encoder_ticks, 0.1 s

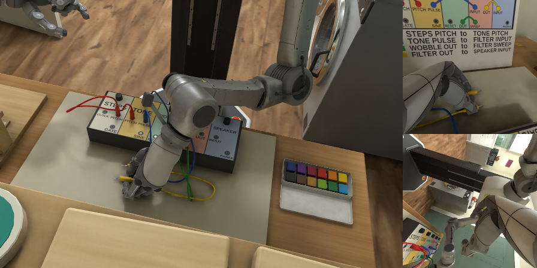R joints 7 65 1 125 145 -86 -144, 382 -231 972, 24 90 -35, -97 26 1, 39, tips 13 13 128, 16 89 130, 6 47 80, -11 44 72. L joints 26 12 -40 102 16 -70 73, 619 -42 768, -6 -57 -82, -98 -10 14, 6, tips 17 -34 122, 18 -67 124, 7 -47 80, -11 -44 71. Torso joints 677. Base. Camera 1006 137 1466, -62 -5 -78, -20 98 10
2124,2793,2065,3471,3695,1074,404,39,13,13,128,16,89,130,6,47,80,-11,44,72,2347,2184,1593,3207,2228,1249,2877,6,17,-34,122,18,-67,124,7,-47,80,-11,-44,71,677,0,0,2048

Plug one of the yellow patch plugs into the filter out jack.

2124,2793,2065,3470,3695,1073,404,39,13,13,128,16,89,130,6,47,80,-11,44,72,2346,2183,1593,3205,2227,1250,2877,0,18,-39,122,19,-61,124,7,-47,80,-11,-44,71,677,0,0,2048
